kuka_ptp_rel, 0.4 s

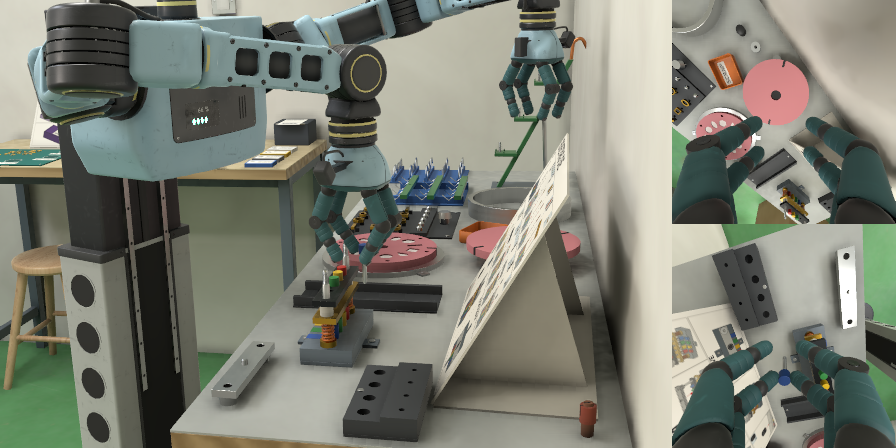R joints 105 40 -106 108 -81 81 59, 449 -130 991, 1 0 -100, -99 -11 -1, 23, tips 19 -19 131, 19 20 131, -19 13 129, -19 -13 130. L joints 125 66 -114 87 -77 99 0, 483 402 1101, 0 0 -100, 94 -34 0, 44, tips 18 30 131, 19 -30 131, -19 -30 131, -19 30 131. Torso joints 712. Base. Camera 1009 -1029 1302, -53 81 -25, 84 54 -4

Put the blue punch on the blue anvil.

R: PTP_REL {A1 -0.71, A2 0.69, A3 -1.16, A4 8.10, A5 -2.67, A6 -2.21, A7 -1.02}
R: GRIP(22.8)
L: PTP_REL {A1 -0.04, A2 -0.17, A3 0.01, A4 -0.27, A5 0.06, A6 0.03, A7 -0.11}
L: GRIP(43.8)
